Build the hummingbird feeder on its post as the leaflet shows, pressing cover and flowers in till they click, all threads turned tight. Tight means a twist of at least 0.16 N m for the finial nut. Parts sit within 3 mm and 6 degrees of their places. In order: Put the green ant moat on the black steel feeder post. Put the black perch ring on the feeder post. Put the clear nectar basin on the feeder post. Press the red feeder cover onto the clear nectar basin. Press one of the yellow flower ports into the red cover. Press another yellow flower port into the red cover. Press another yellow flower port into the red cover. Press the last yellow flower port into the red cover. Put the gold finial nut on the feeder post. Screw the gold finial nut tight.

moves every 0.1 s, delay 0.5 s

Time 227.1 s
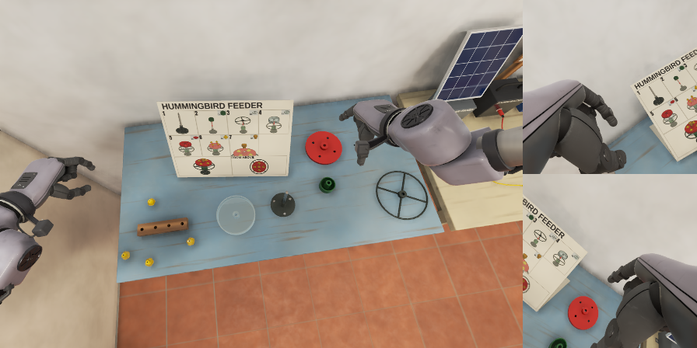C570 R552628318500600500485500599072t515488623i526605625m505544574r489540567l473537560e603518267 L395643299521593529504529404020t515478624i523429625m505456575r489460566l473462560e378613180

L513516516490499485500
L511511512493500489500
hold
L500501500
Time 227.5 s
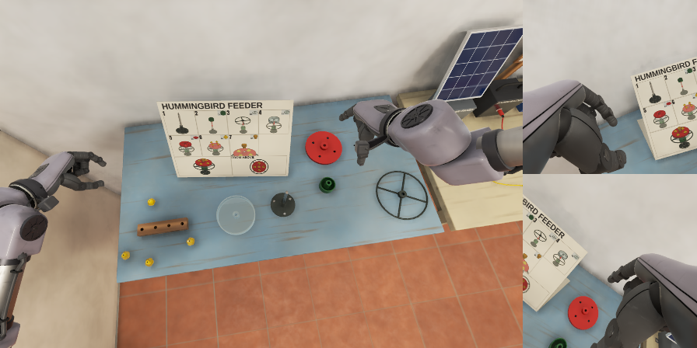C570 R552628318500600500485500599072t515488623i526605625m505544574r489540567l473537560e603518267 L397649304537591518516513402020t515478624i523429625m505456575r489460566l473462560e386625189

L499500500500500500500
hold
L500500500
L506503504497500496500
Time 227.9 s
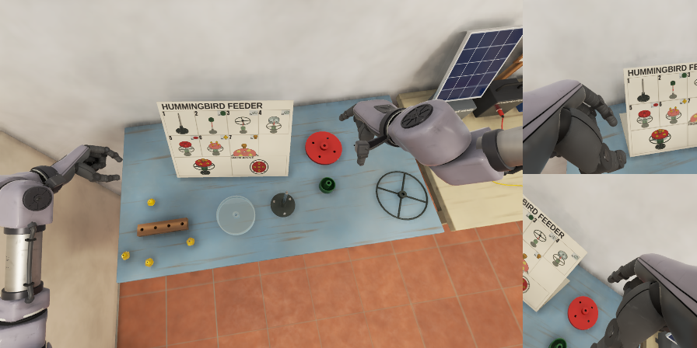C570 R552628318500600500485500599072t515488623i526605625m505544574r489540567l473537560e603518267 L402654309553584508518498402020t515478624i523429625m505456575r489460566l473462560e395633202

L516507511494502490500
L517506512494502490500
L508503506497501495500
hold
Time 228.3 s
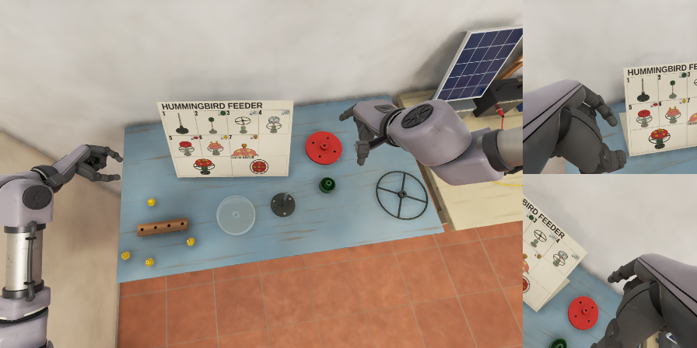C570 R552628318500600500485500599072t515488623i526605625m505544574r489540567l473537560e603518267 L402654309553584508518498402020t515478624i523429625m505456575r489460566l473462560e395633203

hold
L500500500500500500500
hold
R503498502
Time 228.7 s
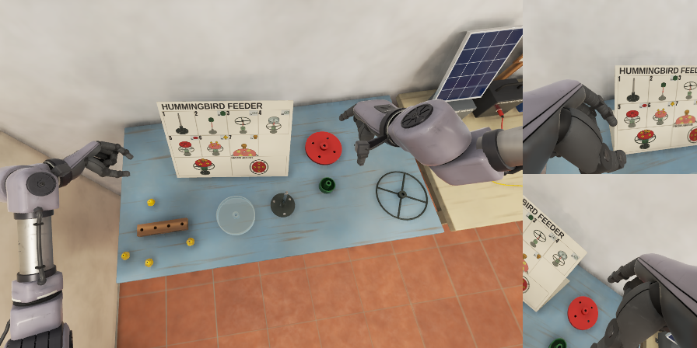C569 R552628318500600500485500599072t515488623i526605625m505544574r489540567l473537560e603518267 L408656313563578501515489402020t515478624i523429625m505456575r489460566l473462560e400635210

R506496505501501500500
R510494509503503501500
R515492512503504501500
R520490514504504501500
R524489515504505501500
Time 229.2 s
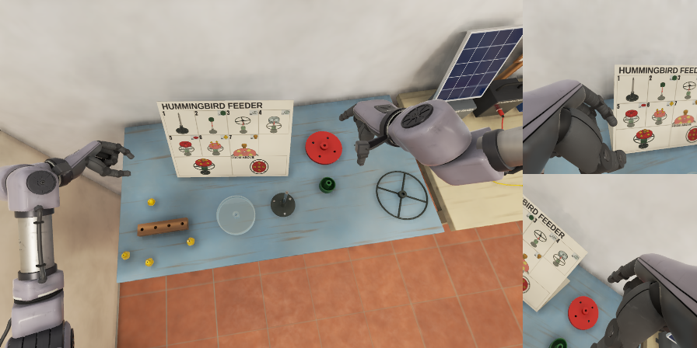C570 R552628318500600500485500599072t515488623i526605625m505544574r489540567l473537560e603518267 L408656313563578501515489402020t515478624i523429625m505456575r489460566l473462560e400635210

R528489515504506501500
R532489515504507502500
R535490514504507503500
R539492512503508503500
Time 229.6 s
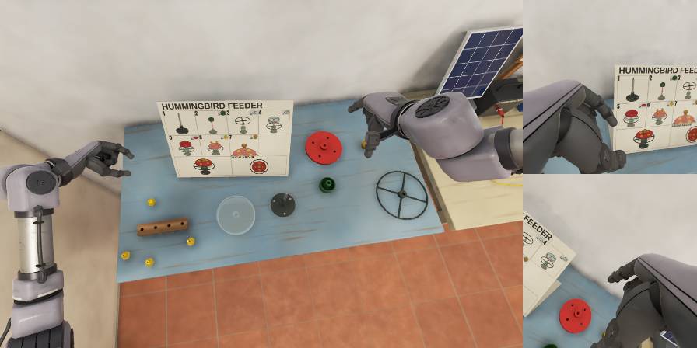C570 R557625323499600504489496599072t515488623i526605625m505544574r489540567l473537560e609520264 L408656313563578501515489402020t515478624i523429625m505456575r489460566l473462560e400635210

R540496509502508503500
R540500507502508504500
R538505504501507505500
R535510501499506506500
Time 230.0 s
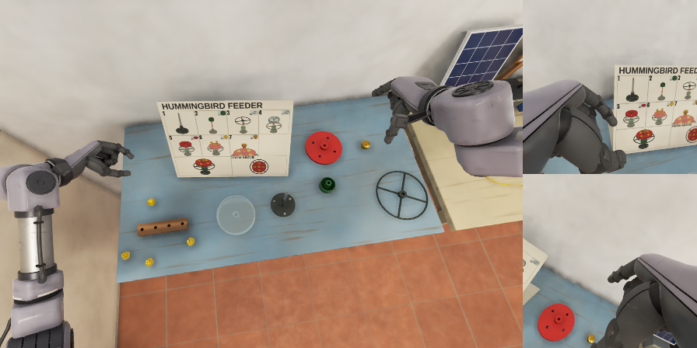C570 R572619330496599511500489599072t515488623i526605625m505544574r489540567l473537560e625529252 L408656313563578501515489402020t515478624i523429625m505456575r489460566l473462560e400635210

R530515498499505507500
R525520496498504509500
R518525495497503510500
R511527496497501510500e500559481
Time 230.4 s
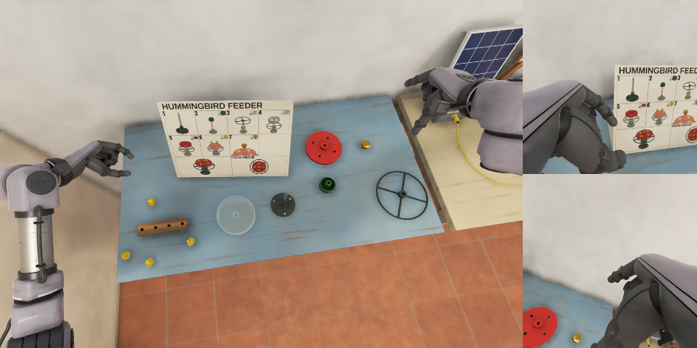C570 R587619334492599513511488599072t515488623i526605625m505544574r489540567l473537560e635541243 L408656313563578501515489402020t515478624i523429625m505456575r489460566l473462560e400635210

R506528496498500509500e495561486
R502530497497500509500e488561490
R497529498496498508500
R490528499495496508500
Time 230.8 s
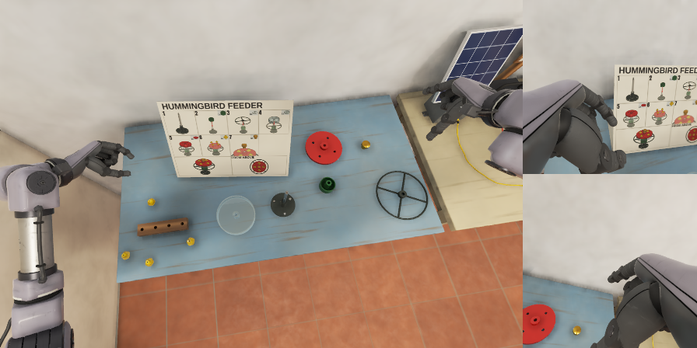C570 R600628332478597511520494598072t515488623i526605625m505544574r489540567l473537560e643570229 L408656313563578501515489402020t515478624i523429625m505456575r489460566l473462560e400635210

R483527500495495508500
R476525501495493509500
R472521501496492509500
R469517501498491508500
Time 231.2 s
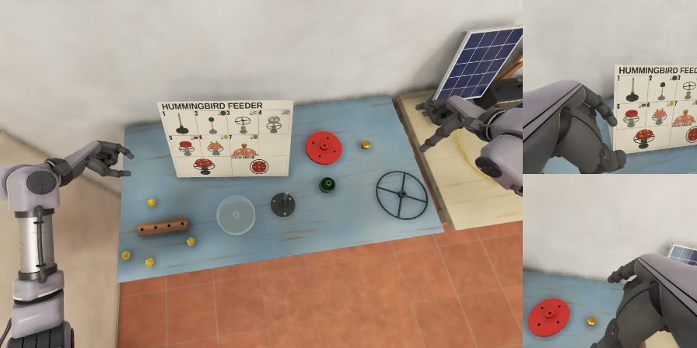C570 R601639331466594506519500598072t515488623i526605625m505544574r489540567l473537560e640590225 L408657313563578501515489402020t515478624i523429625m505456575r489460566l473462560e400635211

R467514501499490508500
R467511501499491508500
R471507502499492507500
R476504501500493505500
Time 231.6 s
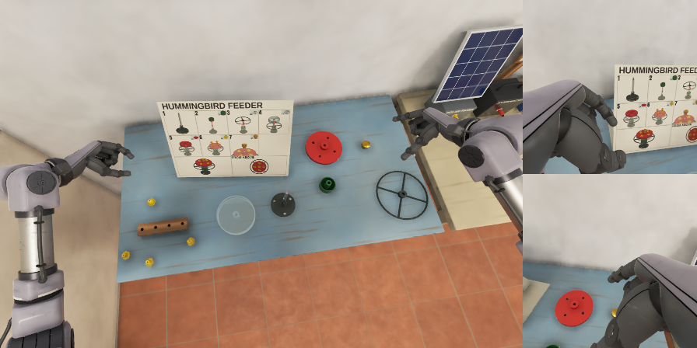C570 R592650330454589496509510599072t515488623i526605625m505544574r489540567l473537560e629612227 L408656313563578501515489402020t515478624i523429625m505456575r489460566l473462560e400635211

R481502501500494504500
R486502500500496503500
R493500501500498502500
R498500500
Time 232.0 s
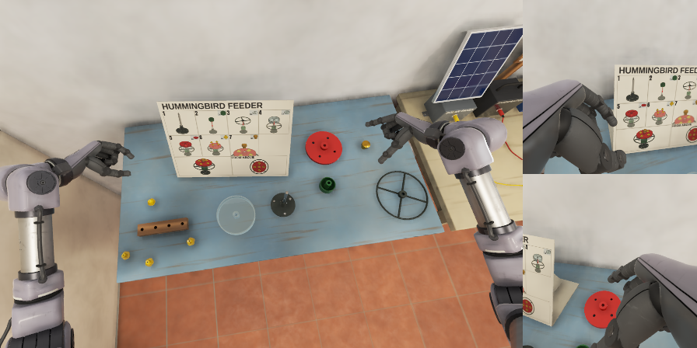C570 R575656330444581486492512599072t515488623i526605625m505544574r489540567l473537560e615627232 L408656313563578501515489402020t515478624i523429625m505456575r489460566l473462560e400635211

hold
hold
R500501500 L500501500
R500507500e501507500 L500506500e500507500
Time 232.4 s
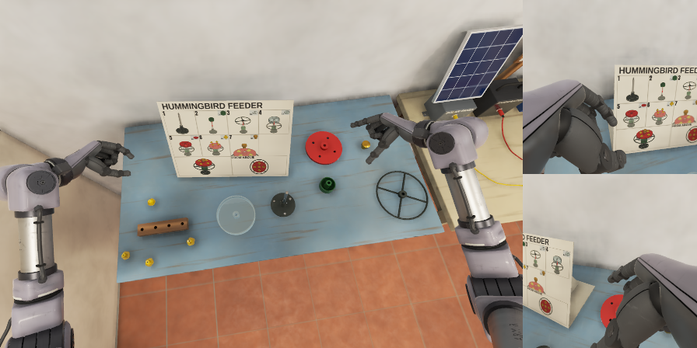C570 R569656331441579483486511598072t515488623i526605625m505544574r489540567l473537560e611630234 L408656313563578501515489402020t515478624i523429625m505456575r489460566l473462560e400635210

R500515500e501515500 L500515500e500516500
R500522499e500521499 L500522499e500521500
R501524500e499522499 L500524500e501522500
R500523500e499522500 L500523500e501521500
R500517500e501519500 L500517500e499519500
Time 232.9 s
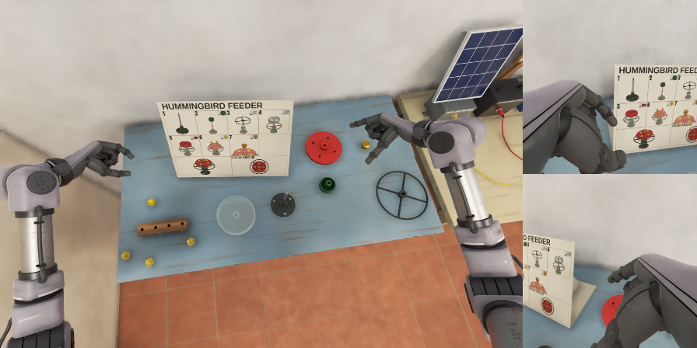C570 R569657331441579482485511598072t515488623i526605625m505544574r489540567l473537560e610630235 L408657313563578501515489402020t515478624i523429625m505456575r489460566l473462560e400635211

R500510500e502513500 L500510500e498513500
hold
hold
hold
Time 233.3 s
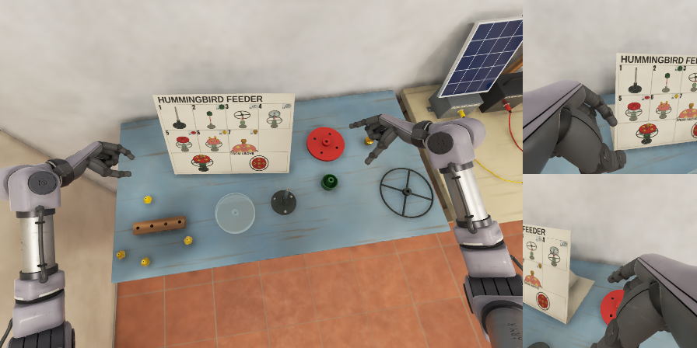C569 R570660333441579482486511598072t515488623i526605625m505544574r489540567l473537560e610632237 L408660316563578501515489402020t515478624i523429625m505456575r489460566l473462560e401637213

hold
R501511498500501500500t500501500i500499500
R502523496t500504501i500496501
R503534493501502499500t500507501i499493501
